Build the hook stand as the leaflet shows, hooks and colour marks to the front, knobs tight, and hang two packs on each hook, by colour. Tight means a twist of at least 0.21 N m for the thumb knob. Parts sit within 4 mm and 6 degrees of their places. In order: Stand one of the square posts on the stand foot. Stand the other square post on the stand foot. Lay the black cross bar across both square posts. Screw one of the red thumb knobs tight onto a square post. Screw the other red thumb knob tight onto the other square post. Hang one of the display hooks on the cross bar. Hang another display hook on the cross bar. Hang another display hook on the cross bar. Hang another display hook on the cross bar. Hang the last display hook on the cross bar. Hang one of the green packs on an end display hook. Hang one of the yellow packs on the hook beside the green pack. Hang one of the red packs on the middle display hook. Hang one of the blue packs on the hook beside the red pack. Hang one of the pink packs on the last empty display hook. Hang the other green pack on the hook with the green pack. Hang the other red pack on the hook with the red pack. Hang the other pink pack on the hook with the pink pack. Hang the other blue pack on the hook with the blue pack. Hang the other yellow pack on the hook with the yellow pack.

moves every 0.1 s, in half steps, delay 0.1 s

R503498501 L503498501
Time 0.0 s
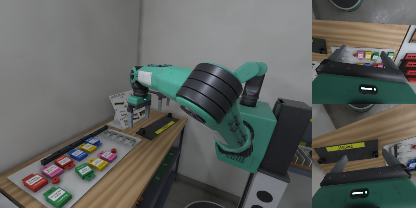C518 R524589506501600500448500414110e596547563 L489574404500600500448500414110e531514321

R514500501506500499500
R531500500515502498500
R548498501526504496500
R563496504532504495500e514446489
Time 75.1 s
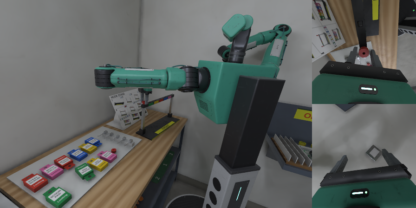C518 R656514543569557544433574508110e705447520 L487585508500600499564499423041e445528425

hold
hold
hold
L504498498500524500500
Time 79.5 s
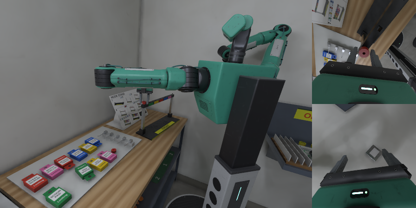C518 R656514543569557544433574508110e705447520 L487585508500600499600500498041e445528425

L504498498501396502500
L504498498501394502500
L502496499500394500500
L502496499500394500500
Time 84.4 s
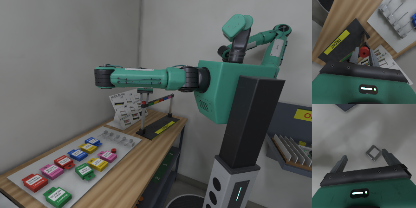C518 R656514543569557544433574508110e705447520 L487585508500600500400500508031e445528425

L504498498500608500500
L504498498500606500500
L504498498500608500500
L504498498500608500500
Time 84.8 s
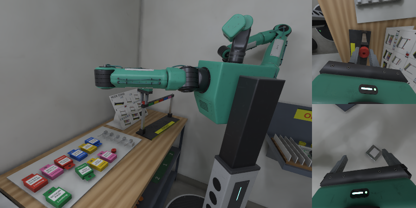C518 R656514543569557544433574508110e705447520 L487585508500600500429500571031e445528425

L504498498500608500500
L504498498500606500500
L502498499500606500500
L502498499500606500500
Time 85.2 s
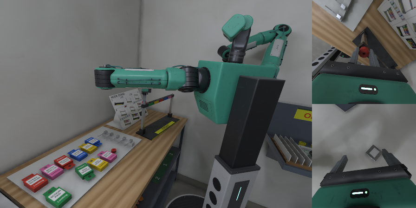C518 R656514543569557544433574508110e705447520 L487585508500600499503501600031e445528425

L504498498500608500500e497494504
L504498498500608500500
L503498496500608500500
L503498496500608500500
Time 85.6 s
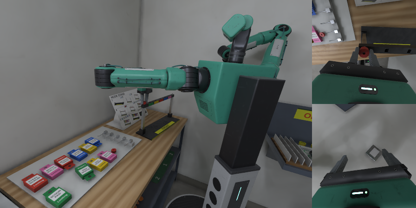C518 R656514543569557544433574508110e705447520 L487585508500600499574501567031e445528426

L502498499500608500500
L502498499500608500500
L504498498500582500500
L504498498500540500500
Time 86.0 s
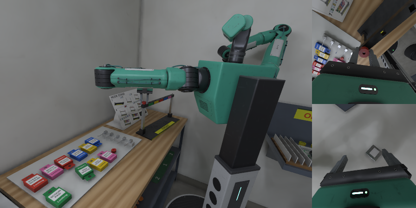C518 R656514543569557544433574508110e705447520 L487585508500600499600500493031e445528425

hold
hold
L504498498500500500510
hold
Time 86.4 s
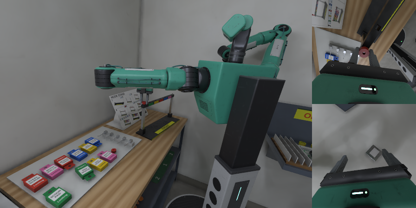C518 R656514543569557544433574508110e705447520 L487585508500600499597500475031e445528425

hold
hold
L501496497500492500500
L501496497500456500500
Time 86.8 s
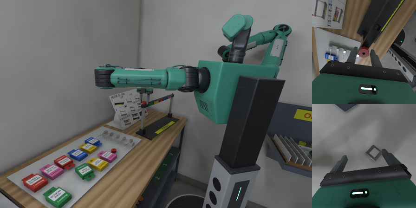C518 R656514543569557544433574508110e705447520 L487585508500600499597500476041e445528425

L502498499500416500500
L504498498500396500500
L504498498501394502500
L504498498501396502500
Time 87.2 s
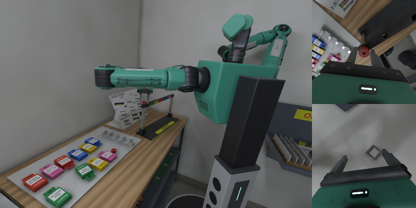C518 R656514543569557544433574508110e705447520 L487585508500600499593500537041e445528425

L504498498500396500500
L502498499500394500500
L502498499500394500500e497494504
L502498499500394500500
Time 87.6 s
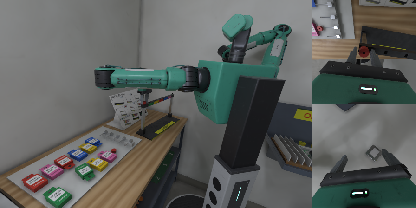C518 R656514543569557544433574508110e705447520 L487585508500600499539501592041e445528425

L502496499501394502500
L503498496500394500500
L504498498500394500500
L504498498500396500500
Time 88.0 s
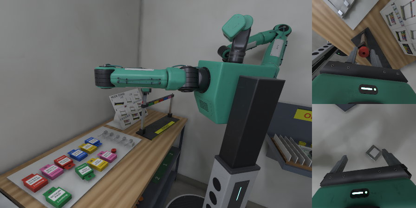C518 R656514543569557544433574508110e705447520 L487585508500600500470500595041e445528425

L504498498500396500500
L501498497500394500500
L501498497500394500500
L504498498500394500500
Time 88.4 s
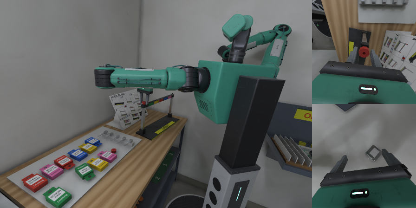C518 R656514543569557544433574508110e705447520 L487585508500600500407500537041e445528425

L504498498500394500500
L504498498500394500500
L502498499500394500500
L502498499500394500500
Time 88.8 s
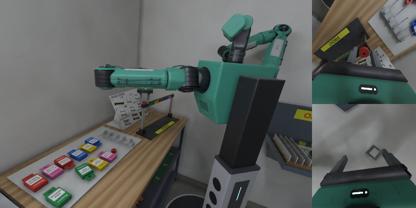C518 R656514543569557544433574508110e705447520 L487585508500600500409500459041e445529425

L504498498500394500500e498496505
L504498498500394500500
L502496499500394500500
L503498496500394500500
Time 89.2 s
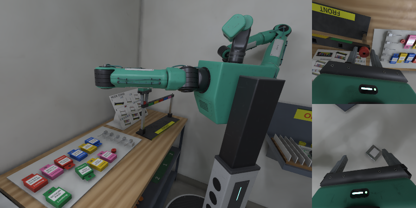C518 R656514543569557544433574508110e705447520 L487585508500600500457500410041e445528425

L504498498500394500500
L502498499501394502500
L502498499501400502500
L504498498500432500500
